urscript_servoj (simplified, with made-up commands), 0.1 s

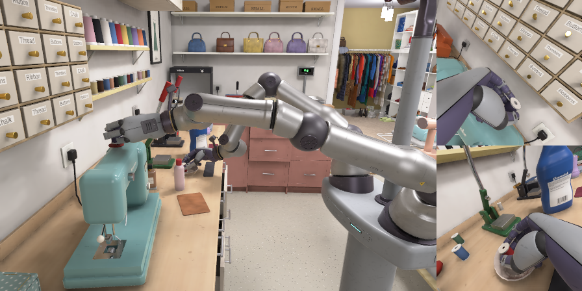R joints 11 47 103 34 -49 33, 652 -410 819, 82 16 -55, 20 -98 1, 20, tips 17 34 137, 24 71 138, 6 70 138, -11 28 73. L joints -17 68 23 132 -22 -72, 855 -32 1085, 68 -66 -32, -70 -72 0, 24, tips 16 -29 137, 24 -70 138, 5 -70 138, -11 -29 72. Camera 688 825 1302, -14 -94 -30, -99 14 1
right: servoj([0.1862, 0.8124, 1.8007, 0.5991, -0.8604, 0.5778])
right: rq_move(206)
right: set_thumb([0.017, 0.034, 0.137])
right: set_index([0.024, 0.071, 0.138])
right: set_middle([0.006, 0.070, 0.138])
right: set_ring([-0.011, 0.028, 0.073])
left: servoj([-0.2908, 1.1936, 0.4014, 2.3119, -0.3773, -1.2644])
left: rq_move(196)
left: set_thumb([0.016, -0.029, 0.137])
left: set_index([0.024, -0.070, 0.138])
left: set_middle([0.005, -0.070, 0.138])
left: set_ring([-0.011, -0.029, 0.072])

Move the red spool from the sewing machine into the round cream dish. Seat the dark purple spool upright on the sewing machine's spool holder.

right: servoj([0.1850, 0.8145, 1.7989, 0.6019, -0.8589, 0.5765])
right: rq_move(242)
right: set_thumb([0.017, 0.040, 0.135])
right: set_index([0.024, 0.068, 0.137])
right: set_middle([0.005, 0.067, 0.137])
left: servoj([-0.2889, 1.1902, 0.4252, 2.2748, -0.3618, -1.2245])
left: rq_move(232)
left: set_thumb([0.017, -0.037, 0.135])
left: set_index([0.024, -0.067, 0.137])
left: set_middle([0.005, -0.067, 0.137])
